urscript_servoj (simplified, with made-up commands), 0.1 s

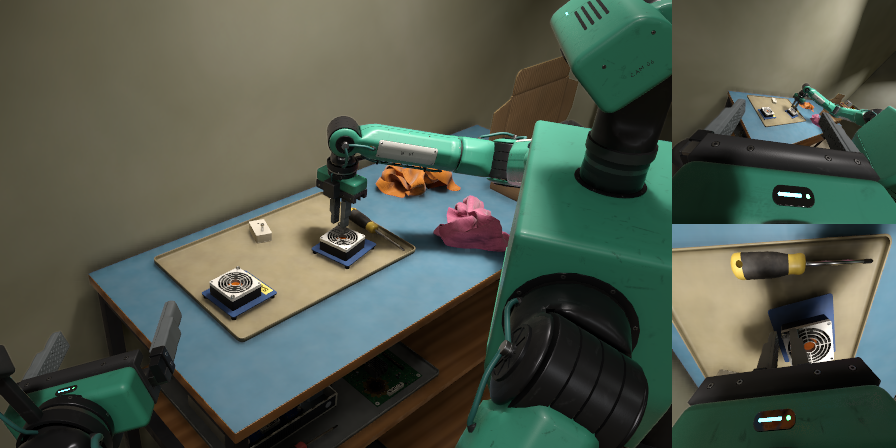R joints 24 61 -23 101 -115 99 134, 518 -477 62, -1 0 -100, -92 38 1, 17. L joints 23 39 25 113 -64 85 -13, 499 350 415, 35 -93 -7, -88 -35 33, 110. Torso joints 645. Base. Camera 163 742 853, 24 -81 -53, -95 -32 5
right: servoj([0.4179, 1.0568, -0.4073, 1.7665, -2.0139, 1.7239, 2.3375])
right: rq_move(215)
left: servoj([0.4042, 0.6813, 0.4361, 1.9686, -1.1198, 1.4889, -0.2353])
left: rq_move(0)
set_torso([0.645])
set_base([0.000, 0.000, 0.0000])

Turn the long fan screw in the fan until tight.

right: servoj([0.4457, 1.0957, -0.4680, 1.7718, -1.9797, 1.6791, 1.8747])
